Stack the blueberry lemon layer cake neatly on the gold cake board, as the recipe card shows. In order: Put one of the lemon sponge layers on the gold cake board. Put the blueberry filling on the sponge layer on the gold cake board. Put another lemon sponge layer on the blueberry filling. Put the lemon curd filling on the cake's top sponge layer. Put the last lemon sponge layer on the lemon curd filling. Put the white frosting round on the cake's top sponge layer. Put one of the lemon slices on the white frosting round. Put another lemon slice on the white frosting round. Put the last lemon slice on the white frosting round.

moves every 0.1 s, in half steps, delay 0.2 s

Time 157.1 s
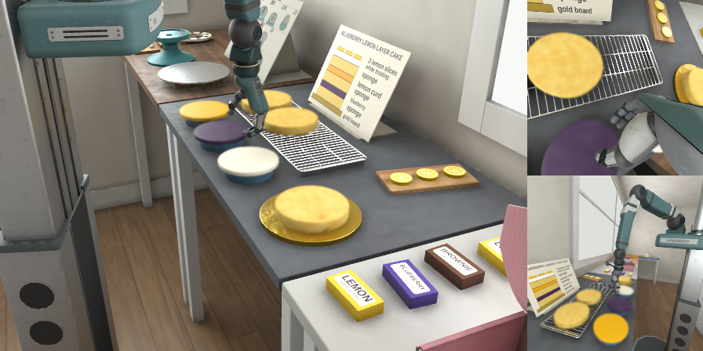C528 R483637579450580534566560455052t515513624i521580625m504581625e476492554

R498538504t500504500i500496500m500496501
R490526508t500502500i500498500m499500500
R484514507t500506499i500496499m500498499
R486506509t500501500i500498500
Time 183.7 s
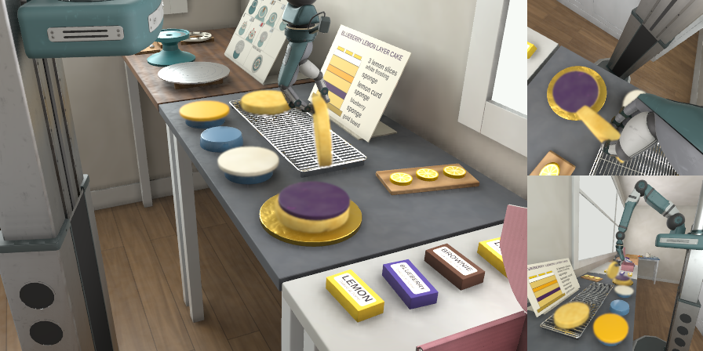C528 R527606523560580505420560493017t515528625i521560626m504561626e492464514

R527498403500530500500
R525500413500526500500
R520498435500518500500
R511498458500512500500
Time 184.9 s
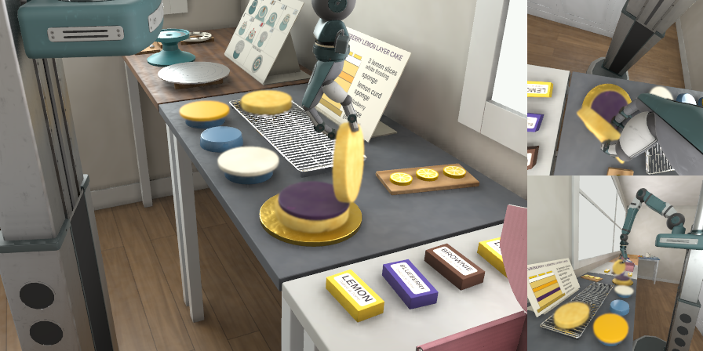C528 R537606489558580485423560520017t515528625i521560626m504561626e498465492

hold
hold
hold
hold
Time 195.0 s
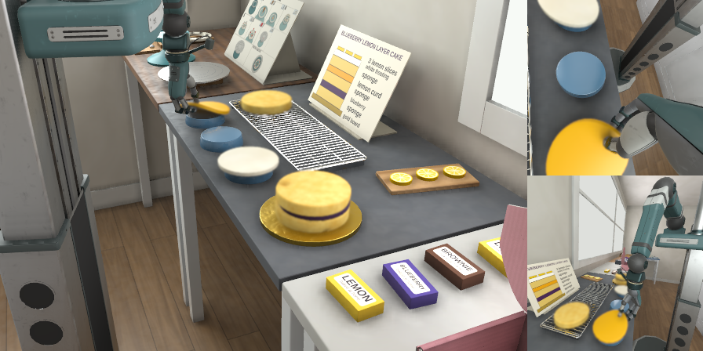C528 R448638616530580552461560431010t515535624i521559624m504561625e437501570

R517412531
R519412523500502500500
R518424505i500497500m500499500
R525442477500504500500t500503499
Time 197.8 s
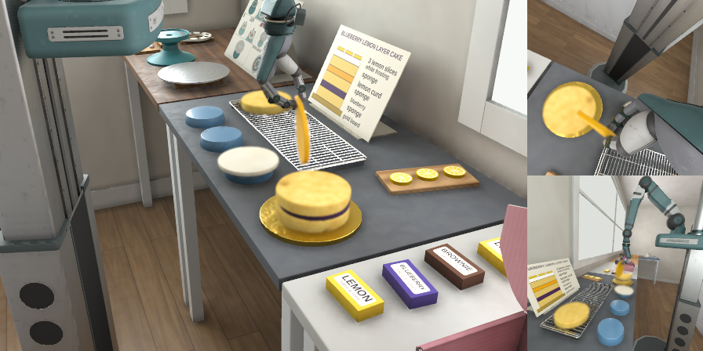C528 R517601515560580501420560498009t516536624i521559625m504560625e487457509

R549498424500526498500
R536498443500520498500
R523498465500512500500
R513498482500506500500
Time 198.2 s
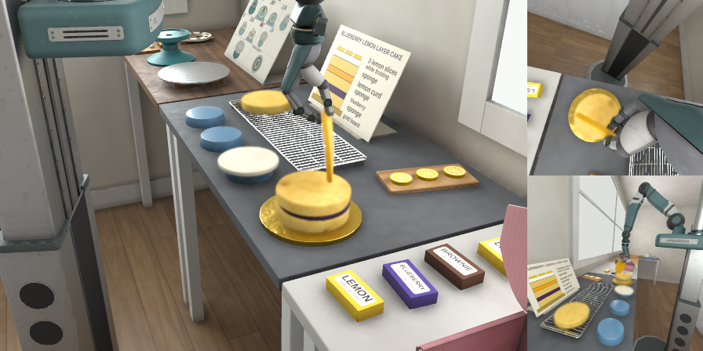C528 R529601496559580488421560516008t516536624i521559626m504560625e492459496

R504500494
R500500498
hold
hold
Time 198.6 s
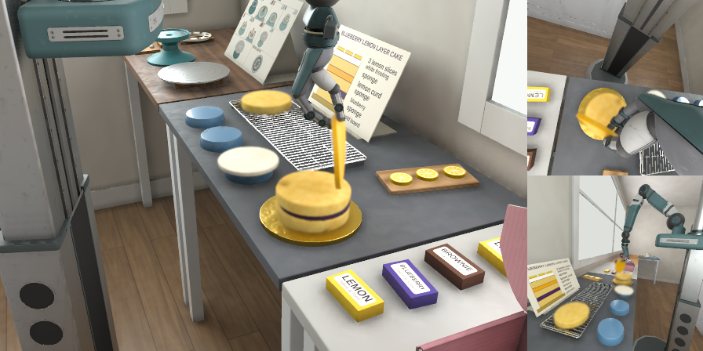C528 R532601491558580485423560520008t516536624i521559626m504560625e493459493

hold
R498512500
R496524502
R486528503
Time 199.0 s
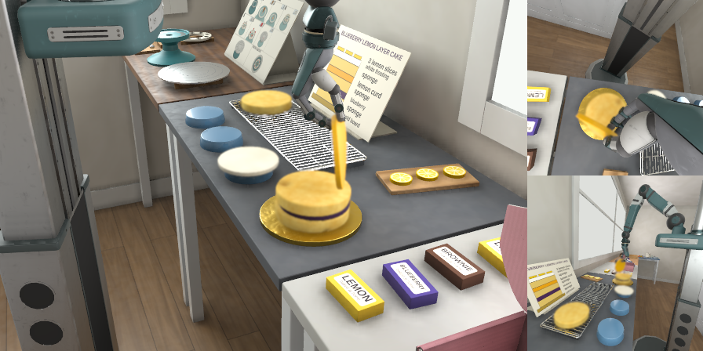C528 R532601491558580485423560520008t516536624i521559626m504560625e493459493

R474524507
R464522509
R456524510
R456530510
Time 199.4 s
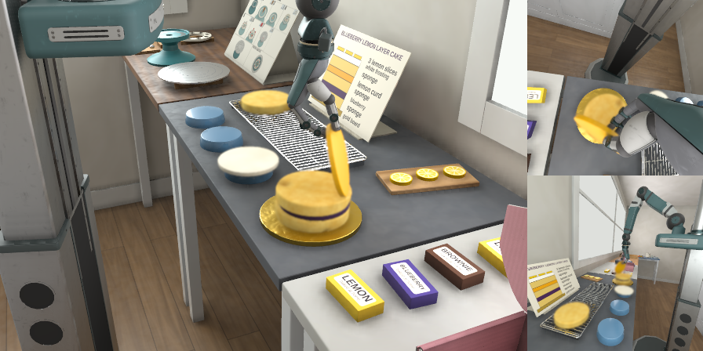C528 R529606491558580485423560520008t516536624i521559626m504560625e496463494

R460532511
R464536511
R464538509
R468542509
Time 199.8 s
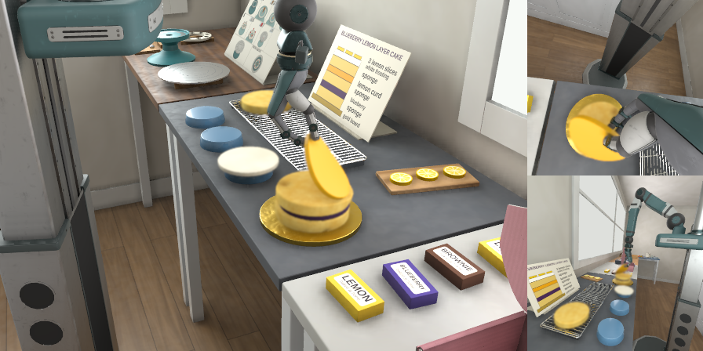C528 R520612494558580485423560520008t516537624i521559626m504560625e499466497

R472544507
R476546507
R478544505
R484536503
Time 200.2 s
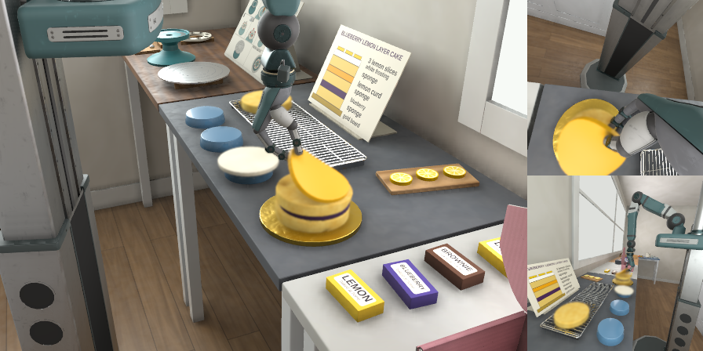C528 R513621496558580485423560520007t516537624i521559626m504560625e503474501

R490526502
R494514502
hold
hold
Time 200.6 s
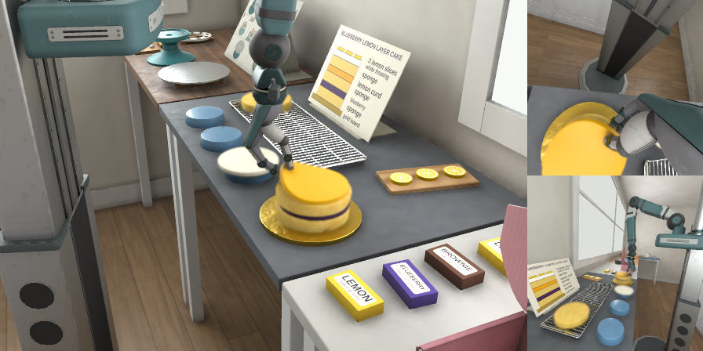C528 R509629497558580485423560520007t516537623i521559626m504560625e507482503

hold
R506502498t500502499i500496498m501498499
R510504496t500496500i500502499m501503499
R498504500t499489501i500508500m500507500
R484504503t499488501i500509500m500508500
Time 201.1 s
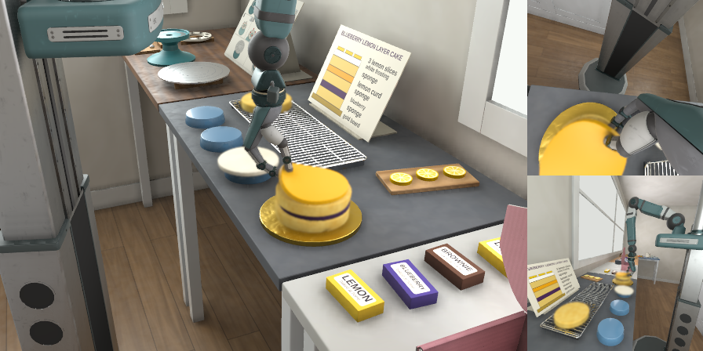C528 R509630497558580485423560520007t516538623i521559626m504560625e507483503

R474498507t500491501i500508500
R472490507i500504500m500503500
R476476505i500501500
R482466503
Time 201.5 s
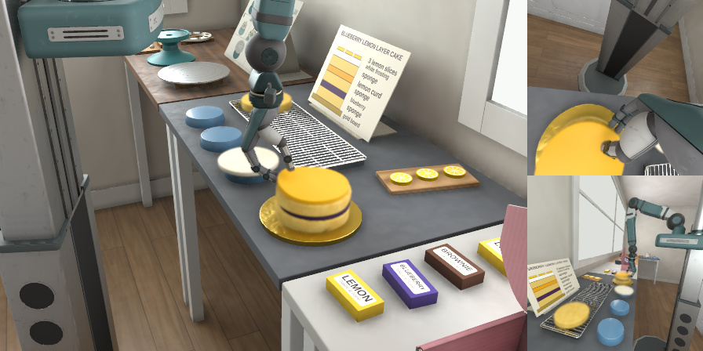C528 R507631497558580485423560520027t515526624i521568625m504568625e507484505

R490464504
R494470502
R496484500
hold
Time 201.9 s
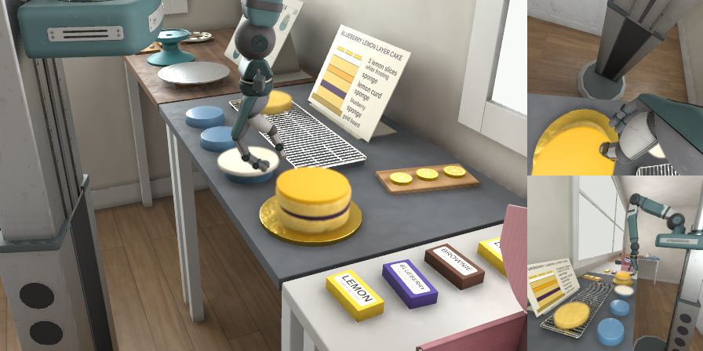C528 R503624498558580485423560520030t515524624i521570625m504570625e504477506

R500500500
hold
R500500504t500494500i500505500m500506500
R499500522500502498500t500482500i500517500m500517500
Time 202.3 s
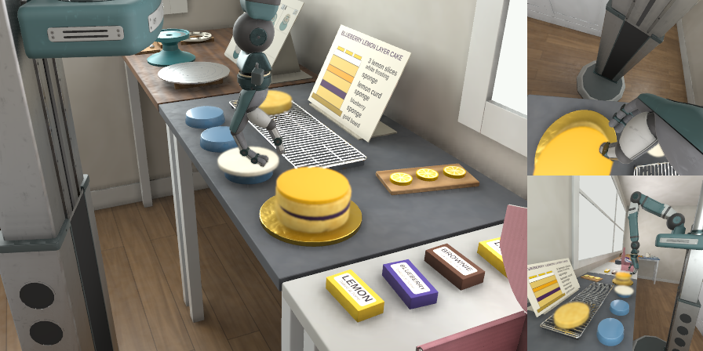C528 R502622498558580485423560520030t515524624i521570625m504570625e503475506

R498500546502502496500t500472500i500528500m500522501
R497500572502504494500t500469498i500528498m500533498
R497500592504508494500t500469492i500532489m500533491
R496500604506510492500t501471486i500530483m500533484
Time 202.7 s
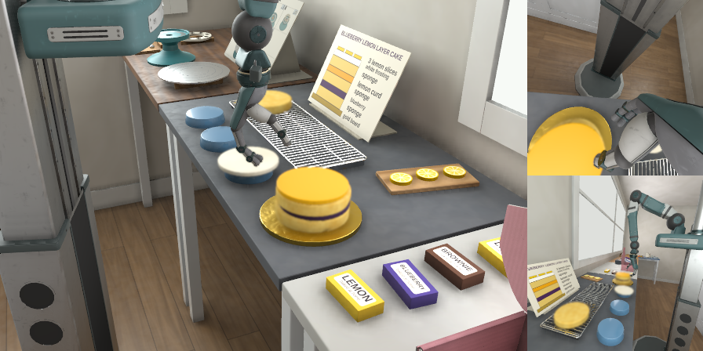C528 R502622505559579485424561522074t515502625i521593626m504589626e501475511

R494500608508512494500t501476484m500520487
R496500612508516494500t498486488i500513490m500512491
R496500612510520496500t499494494m500506496
R496500612510522496500
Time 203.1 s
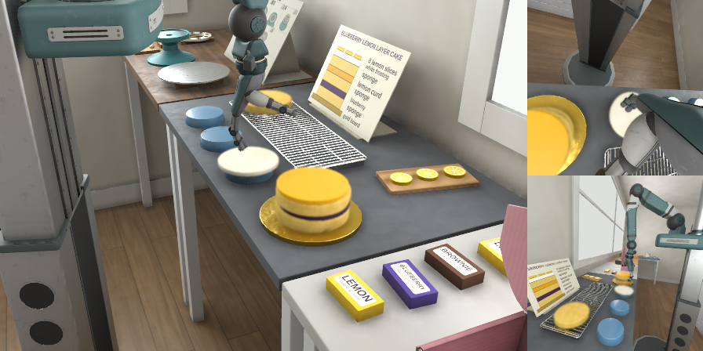C528 R502622524562577483429564529096t516470613i521624611m504625613e492475529

R494500612512524496500t501499499
R494500614512526498500m500500499
R494500614512528500500t500500499
R496500612514532500500
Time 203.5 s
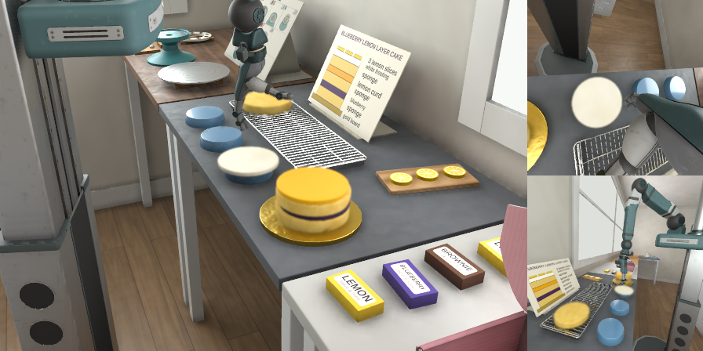C528 R501622551560577478437562548096t515464607i522629607m504630609e482476541

R496500612514534502500
R496502612514534502500
R496504610516534505500
R496508612516538505500
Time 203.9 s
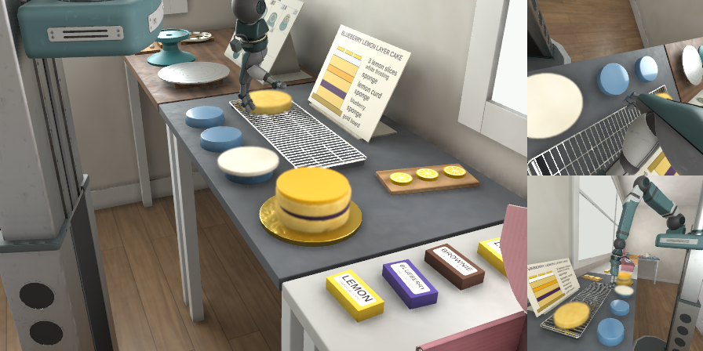C528 R500622575553580472450556567096t515464606i522630607m504630608e475479549

R496514610516538507500
R496518608516538507500
R498520608518540509500
R498524608518540509500
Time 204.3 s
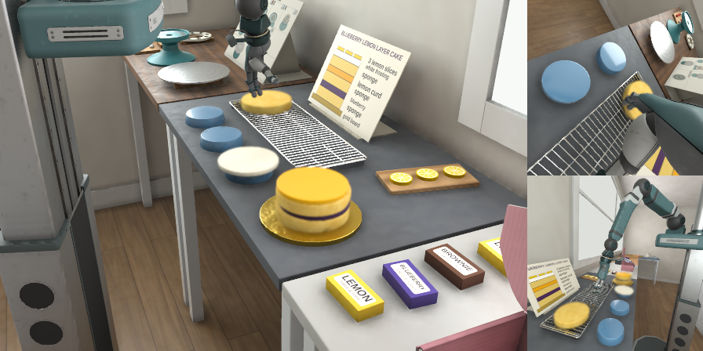C528 R500624596542585468467547582096t515464606i522630607m504630608e471487555

R498528604518540511500
R496532604518540511500
R498532602518540513500
R499530596518538513500
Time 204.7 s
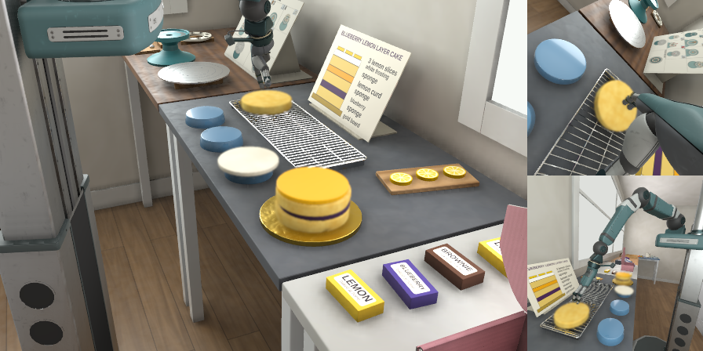C528 R499630622524592469494533594096t515464606i522630607m504630608e468500561

R499526586516534511500
R500520562514526508500
R501514540510516504500
R501508522506508502500
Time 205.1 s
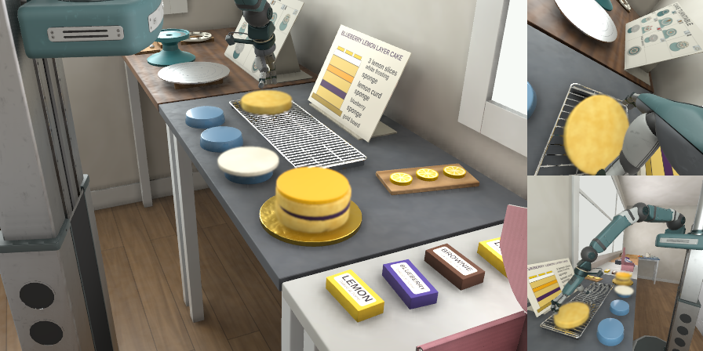C528 R498636642508596475517524596096t515464606i522630607m504630608e466520564

hold
R500500502
R500500500500500500500
hold
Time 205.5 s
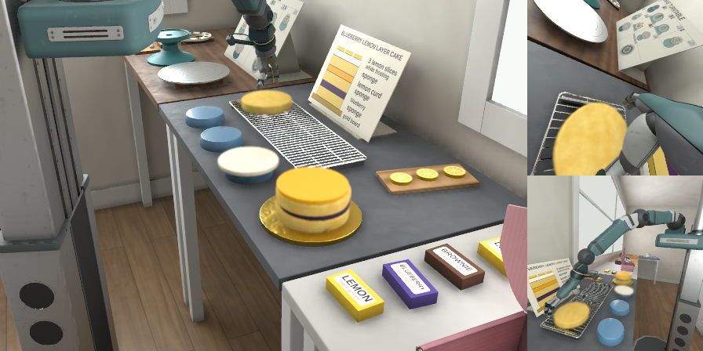C528 R498638646504597477522521595096t515464606i522630607m504630608e465528564

hold
R500518496
R498536494
R498540490
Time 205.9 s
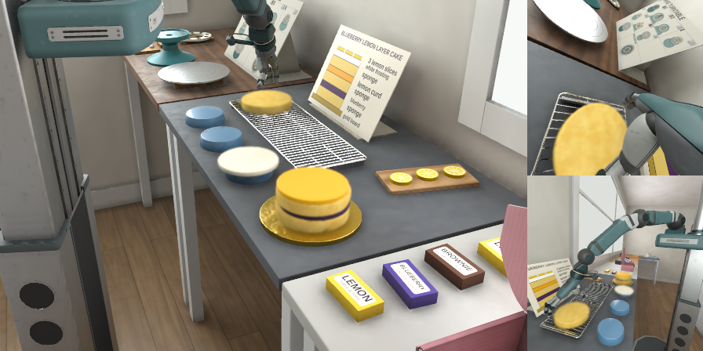C528 R498638646504597477522521595096t515464606i522630607m504630608e465528564

R497534484
R493520468
R490506456
R488500448
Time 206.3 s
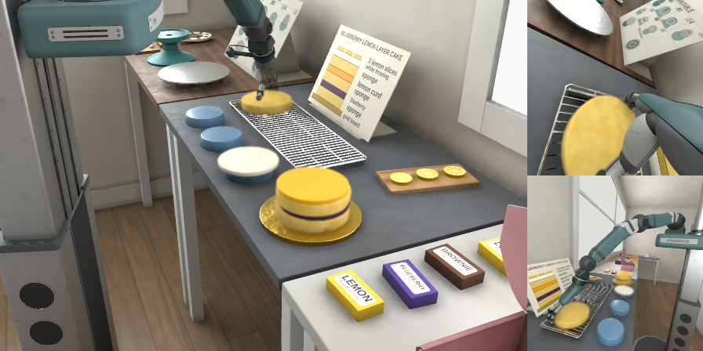C528 R497646643504597477522521595096t515464606i522630607m504630608e465534563

R488500444500500500500
R488498444i499500501
R486498443
R486500443498500500500
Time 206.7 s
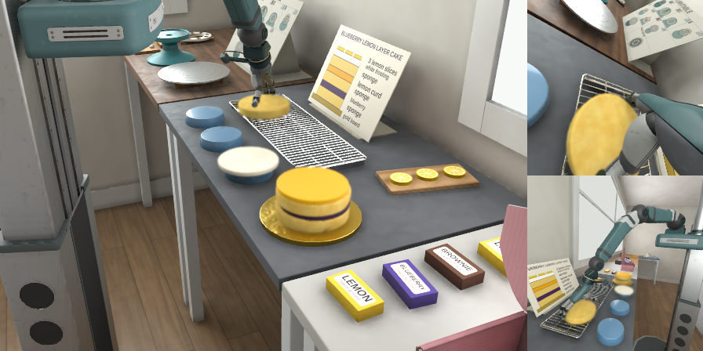C528 R495646632505597478523520595096t515464606i521630606m504630608e466522564

R488500448i500499501m500500501
R492500456
R495498466i500499501
R498490490500498500500
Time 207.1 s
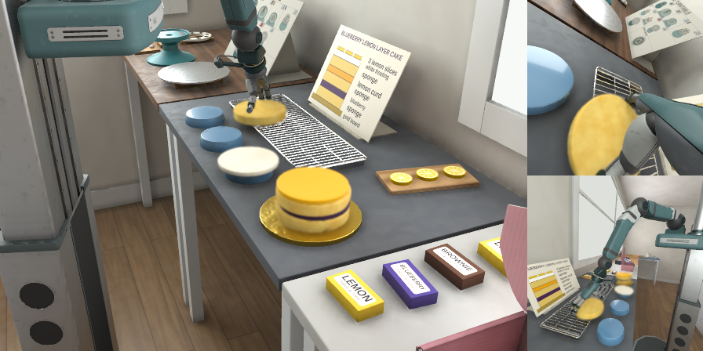C528 R492646620506597477523521595096t515464606i521630607m504631608e467514564

R502478510
R504460512500500500500i500499500
R502448506i500500499
R500452500
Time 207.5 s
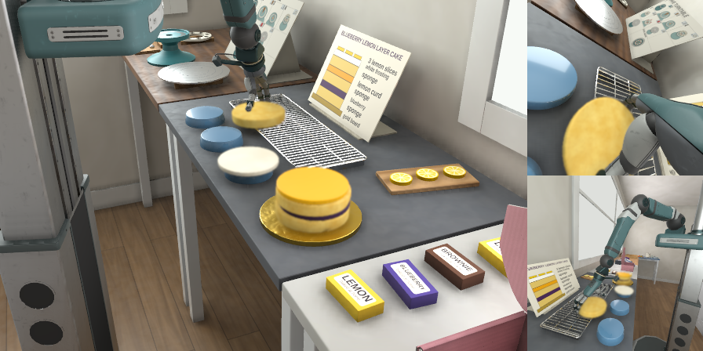C528 R492643619506597478522521595096t515464606i521630608m504631609e467510563

R500464498
R500480498
hold
hold
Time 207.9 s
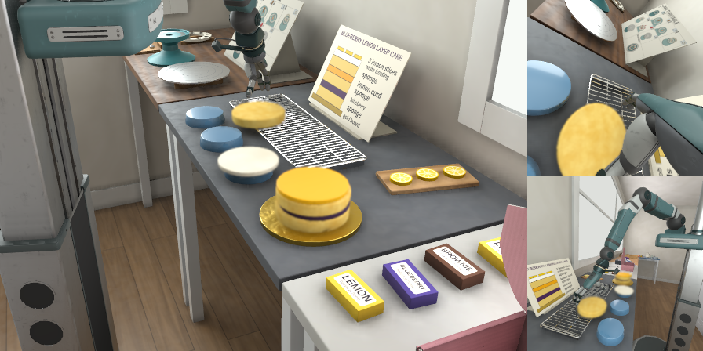C528 R492634619506597478523520595096t515464606i521630607m504630609e467501562

hold
Rt490506506i502495505m500495506
Rt491511510m500492507
Rt491511508i502487507m500488506
Rt491510505i502487507m499489506
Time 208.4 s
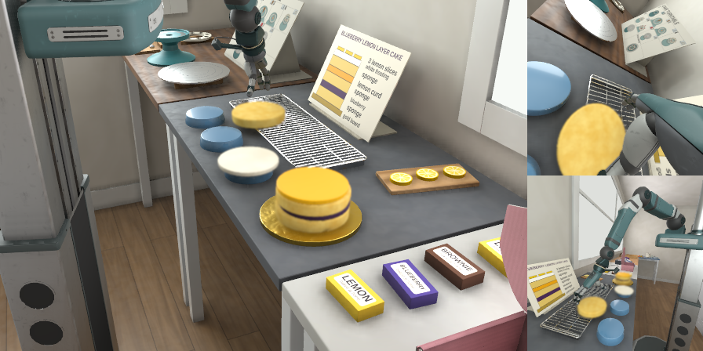C528 R492634619506597477523521595096t510467610i522627609m504628612e467500562

Rt491508502i504493505m498492505
Ri503494504m498493505
Rt497502501i501494504m499491505
Ri499492504m500490504
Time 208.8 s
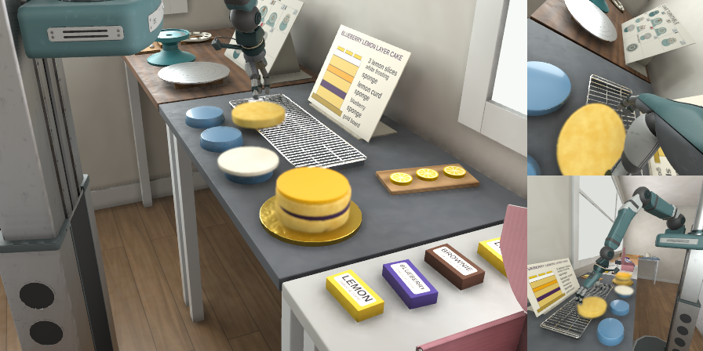C528 R492634619506597477523521595096t499480617i526615617m502615619e467500562

Ri499492504m500489504
Ri499490504m500489503
Ri499490504m500489503
Ri499489503m501489502
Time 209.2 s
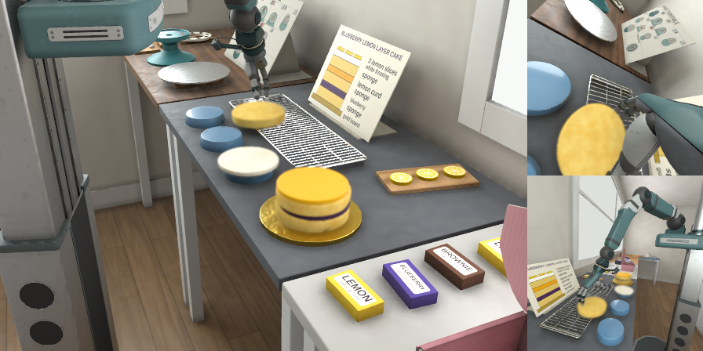C528 R492634619506597477523521595096t497481617i525606622m502603625e467500562

R500500500498498500500i499488503m501488502
R494500498494486496500i499487502m501488501
R486500496490472492500i499488501m500488500
R478500493484456489500i499487501m500488500
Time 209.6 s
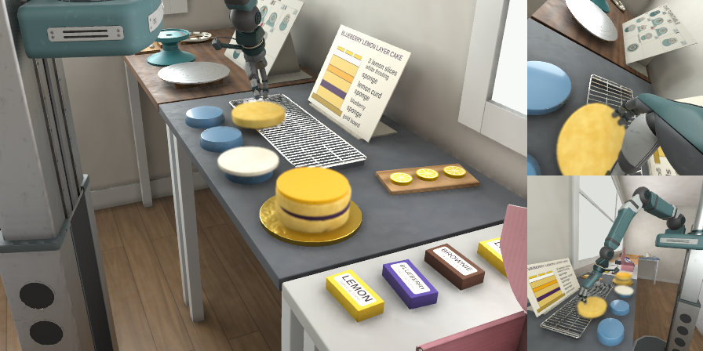C528 R492634619507597476521522595094t497481617i524591627m503588628e467500562

R472500491481444485500i499488500m500489500
R468500491479436485500i499489500m501489500
R468502489477432485500i499488499m501489499
R468502487478430487500i499489499m501488498
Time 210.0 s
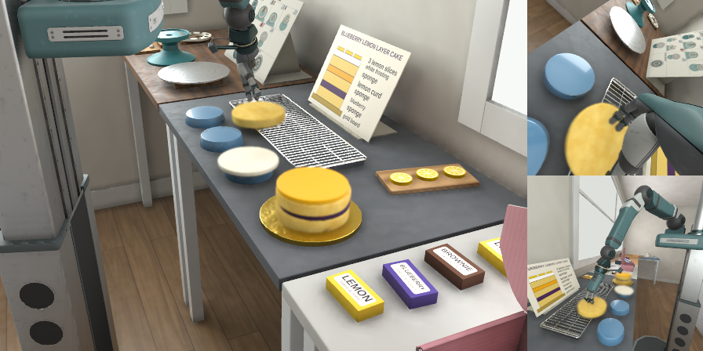C528 R487634617525592471489533594078t497481617i523575627m503573628e464500563

R468502487478430489500i499489499m500489498
R468500487480430489500i499491498m500493498
R471502485480428491500i500494499
R473506485480428493500
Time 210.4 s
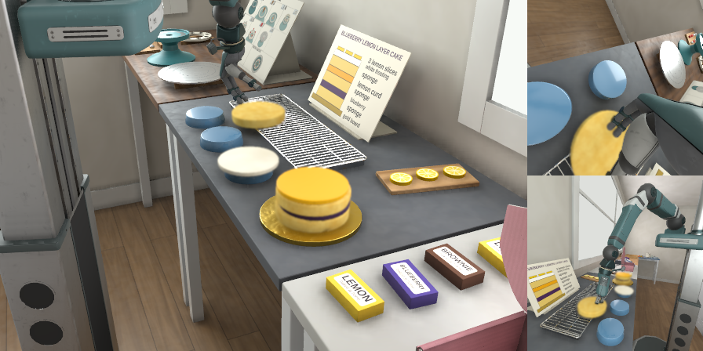C528 R482634615546585474453548574066t497481617i521563627m504560626e459500565

R475508485482428493500
R477510485482430495500
R479512485482430497500
R482514487484434499500
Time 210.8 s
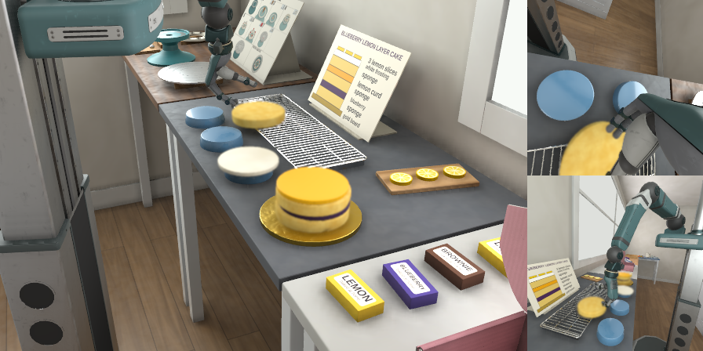C528 R476635613561579495425560527061t497481617i521557626m504557625e455500567

R486516490486440500500
R490514492490454502500
R494508496494470502500
R498504498496484502500
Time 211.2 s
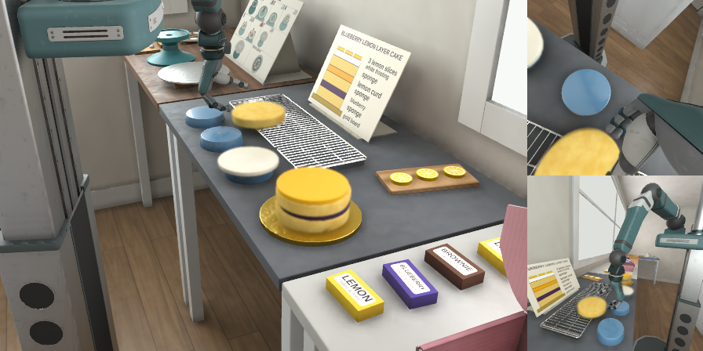C528 R472638611559579515423561484061t497481617i521557626m504557625e452502568

R500502498498494500500
hold
hold
hold
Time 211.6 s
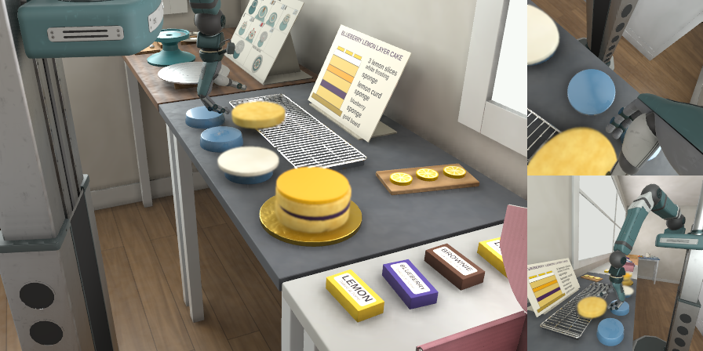C528 R472639611557580520425560474061t497481617i521557626m504557625e452504568

R502516500
R504532500
R506540500
R506540502
R506536502
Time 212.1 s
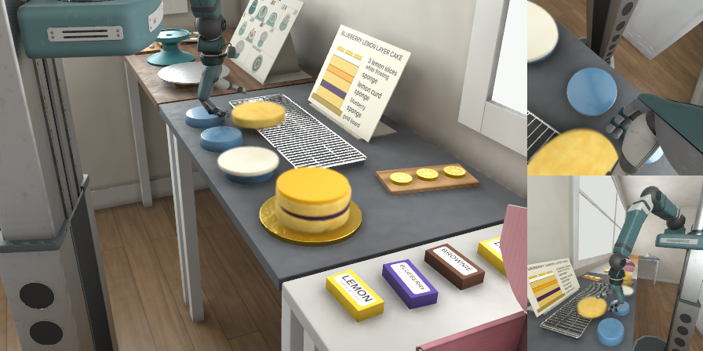C528 R472642611557580519424560474061t497481617i521557626m504557625e452507568

R508530502
R520520507
R530510509
R534502511
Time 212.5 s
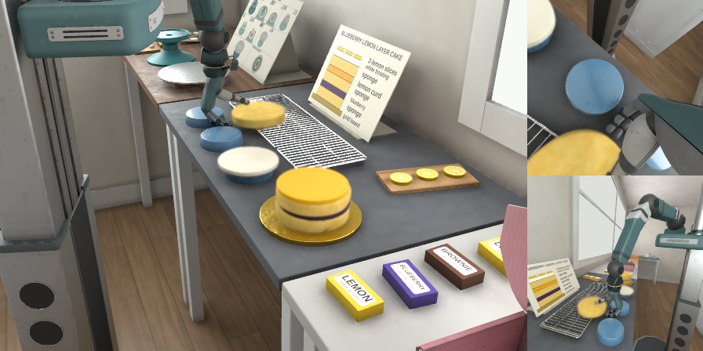C528 R474650611557580519424560474061t497481617i521557626m504557625e453515569

R530500509
R520500507
R512498504
R506488502m501500501
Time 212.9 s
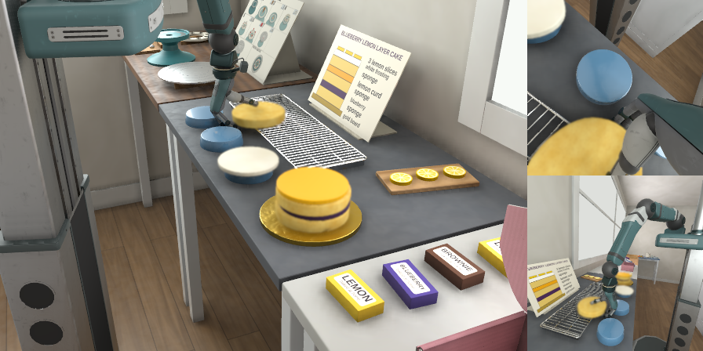C528 R480652613557580519424560474061t497481617i521557626m504557625e457519568

R502478500m500500501
R502472500
R502472500m500500499
R502470502
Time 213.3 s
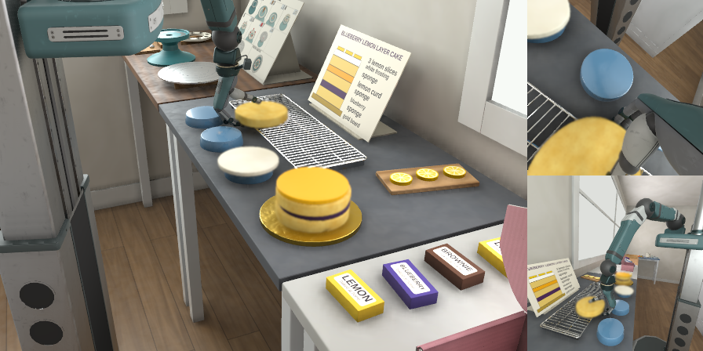C528 R482649614557580520425560474061t497481617i521557626m504557626e458517568

R502472500
R502480500
hold
hold
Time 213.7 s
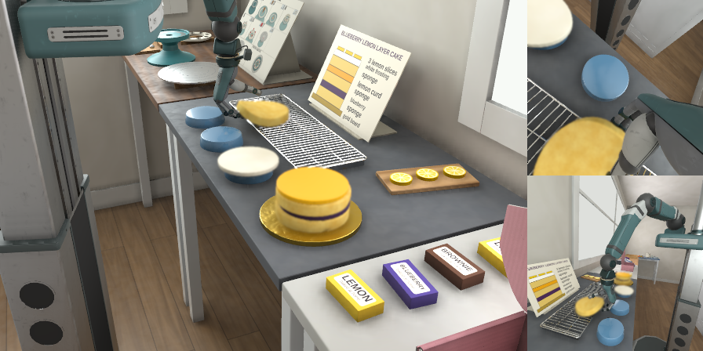C528 R482644614557580520425560474062t497481617i521557626m504558625e458511567

hold
R506492502t518517507i500506500m500506500
R510486502
R510486502t514513505
R506488500t505503501
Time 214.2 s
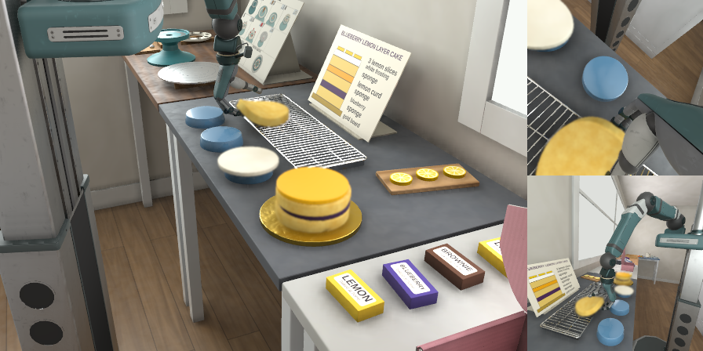C528 R483642614557580520424560474060t501484620i522559626m504559625e458510567

R504488502t501509501
R504488502t500512500
R504488502t500512500
R504488500t500511500
